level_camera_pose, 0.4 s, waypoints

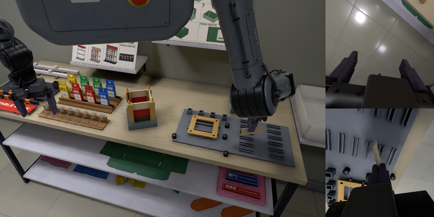R 366 662 719, 0 100 0, 16 0 -99, 5. L -446 505 645, 0 100 0, 99 0 12, 94. Base. Camera 1555, -1 61 79, 100 1 0
R591665430500600500516500401005 L388626411500600500599500512094 B500500500

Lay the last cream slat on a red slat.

R565658438500600500556500417000
